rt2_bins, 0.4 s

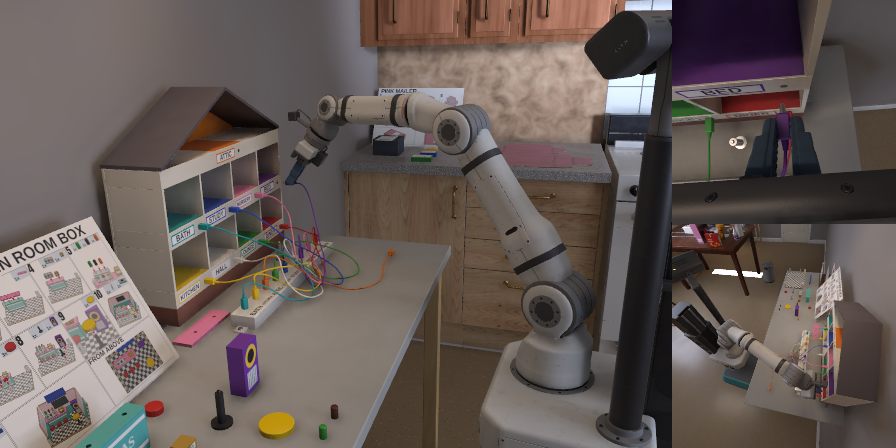R 761 -181 196, 57 7 -82, 11 -99 -1, 11. Base. Camera -14 1152 562, 42 -86 -31, -90 -43 -3

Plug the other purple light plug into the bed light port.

0 142 128 127 128 128 128 255 128 128 128
